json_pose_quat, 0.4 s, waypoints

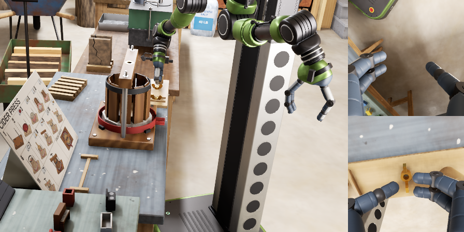R 127 -467 46, 0 0 -100, -40 -92 0, 20, tips 0 -19 129, 12 18 131, -12 18 130. L 38 507 360, 0 0 -100, -60 80 0, 63, tips 0 41 145, 12 -39 146, -12 -39 146. Base. Camera 838 1478 905, -35 -83 -44, -93 35 8
{"right": {"position": [0.127, -0.467, 0.046], "rotation": [0.000, -0.979, 0.206, 0.000], "gripper": 0.020, "thumb": [0.000, -0.019, 0.129], "index": [0.012, 0.018, 0.131], "middle": [-0.012, 0.018, 0.130]}, "left": {"position": [0.038, 0.507, 0.360], "rotation": [0.001, -0.318, 0.948, 0.001], "gripper": 0.063, "thumb": [0.000, 0.041, 0.145], "index": [0.012, -0.039, 0.146], "middle": [-0.012, -0.039, 0.146]}, "base": [0.000, 0.000, 0.000]}

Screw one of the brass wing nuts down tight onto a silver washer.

{"right": {"position": [0.128, -0.467, 0.024], "middle": [-0.012, 0.017, 0.130]}, "left": {"index": [0.012, -0.040, 0.146], "middle": [-0.012, -0.040, 0.146]}, "base": [0.000, 0.000, 0.001]}
